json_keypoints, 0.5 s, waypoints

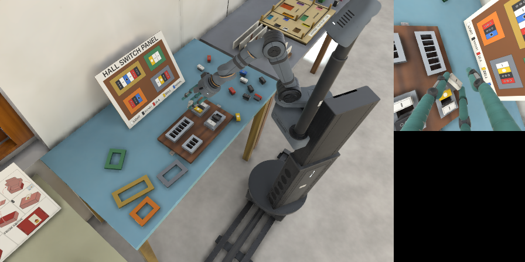R 334 572 1075, 30 51 -80, 42 69 59, 51. Base. Camera -592 906 2219, 53 -22 -82, -36 -93 1
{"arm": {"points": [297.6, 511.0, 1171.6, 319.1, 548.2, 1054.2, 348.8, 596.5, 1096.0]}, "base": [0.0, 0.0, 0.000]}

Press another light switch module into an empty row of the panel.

{"arm": {"points": [294.0, 508.0, 1166.9, 316.0, 556.9, 1055.6, 336.4, 597.7, 1093.3]}, "base": [0.2, -0.2, 0.000]}
